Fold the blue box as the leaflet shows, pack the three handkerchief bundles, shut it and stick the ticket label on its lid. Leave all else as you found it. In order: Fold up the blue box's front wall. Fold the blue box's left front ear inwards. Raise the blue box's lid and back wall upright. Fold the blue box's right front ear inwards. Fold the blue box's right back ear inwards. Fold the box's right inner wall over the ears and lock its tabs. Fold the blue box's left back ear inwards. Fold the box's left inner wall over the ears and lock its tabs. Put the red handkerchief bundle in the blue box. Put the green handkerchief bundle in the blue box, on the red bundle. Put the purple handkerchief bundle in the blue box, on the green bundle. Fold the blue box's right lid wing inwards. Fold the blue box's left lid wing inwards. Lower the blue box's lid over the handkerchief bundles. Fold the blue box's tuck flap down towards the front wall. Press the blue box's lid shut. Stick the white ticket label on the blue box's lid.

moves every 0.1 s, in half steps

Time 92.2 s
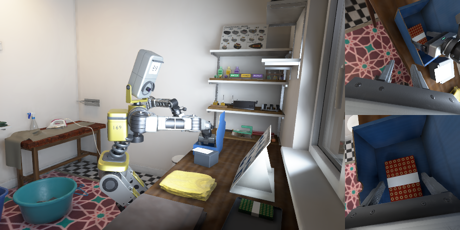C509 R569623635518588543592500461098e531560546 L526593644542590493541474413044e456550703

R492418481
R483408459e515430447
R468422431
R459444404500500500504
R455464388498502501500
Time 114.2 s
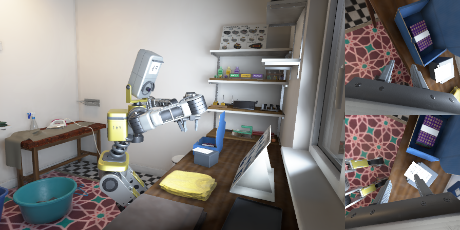C509 R531580587505597522598491516060e528529503 L526593644542590493541474413044e456550703

R498500501
hold
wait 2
B500500502
B500500508
B500500517
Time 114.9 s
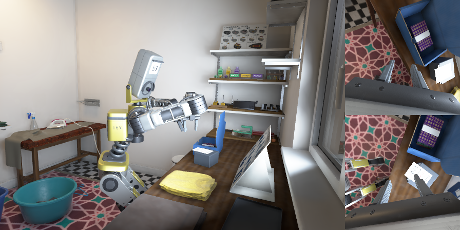C509 R531580588504598522598492517060e529529504 L525593645542590494542474413044e454550703

B500500526
B500500534
L498500501 B500500542
B500500550
B500500557
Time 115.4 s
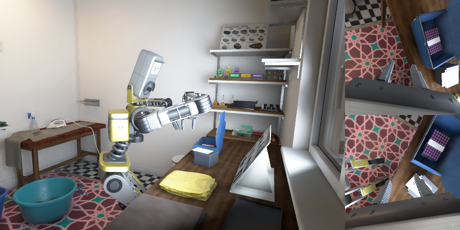C509 R528580601501598522595492531060e538529518 L514593657543590500554474420044e435550704

R499500503 B500500562
B500500567
L498500501 B500500572
R500500500500498500500 B500500575
B500500577
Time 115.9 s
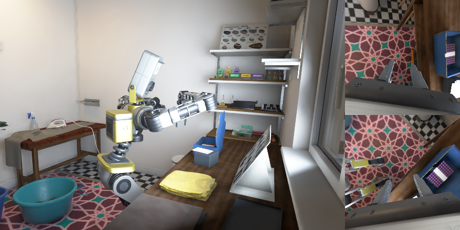C509 R518580621496598522584492553060e549529546 L492593672542590510571474435044e401550698

B500500579
B500500580
B500500580
B500500578
B500500575
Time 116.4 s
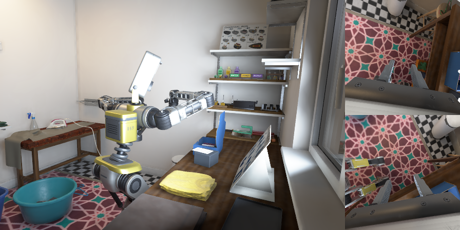C509 R498580645489598519562492578060e552529581 L455593684536590523589474462044e364550680

B500500571
B500500567
B500500563
B500500557
L501500502 B500500550
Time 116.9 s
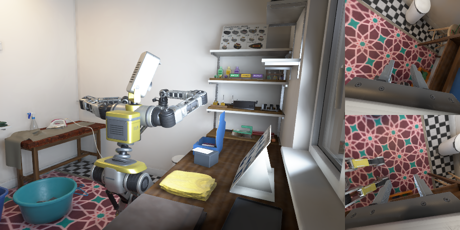C509 R477580657484598516540492591060e546529609 L427593684529590531596474486044e340550658

R502500499 B500500542
B500500534
L502500499 B500500526
B500500518
R502500499 L503500501 B500500509
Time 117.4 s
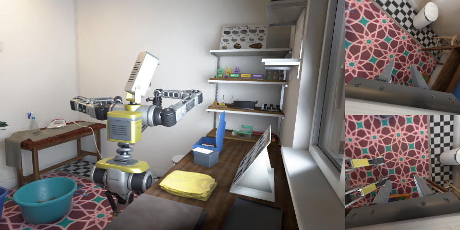C509 R467580661483598514528492596060e541530622 L413593682525590535597474498044e330550645

B503500502
B510500499
R501500502500502500500 B519500499
B529500500
B538500500
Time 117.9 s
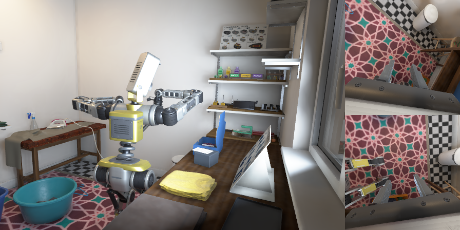C509 R469580668483598514529491595060e543529629 L416593690525590535597474498044e332550653

B546500500
B552500500
B558500500
B562500500
B565500500
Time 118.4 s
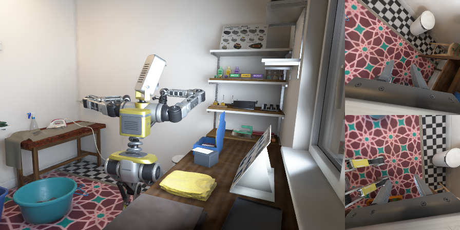C509 R477580694483598514529491595060e552529658 L423593715525590535597474498044e341550681

B566500500
B567500500
B566500500
B563500500
B558500500
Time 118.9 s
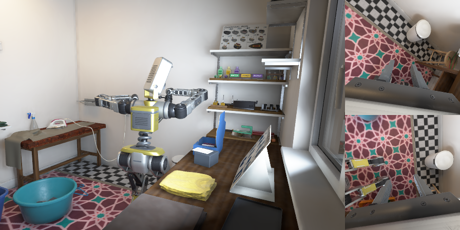C509 R489580733483598514529492595060e563529693 L435593754525591535597474498044e352550717

B553500499
L499500498 B546500499
B539500500
B531500500
B522500500
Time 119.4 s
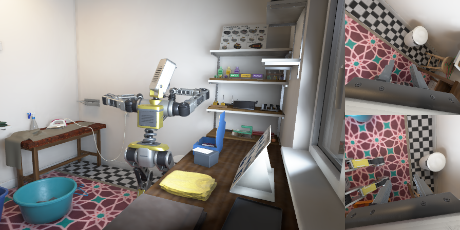C509 R496580756483598514529492595060e570529717 L442594777525591534597474498044e359550740

B512500500
hold
B500500496
B499500489
B500500482
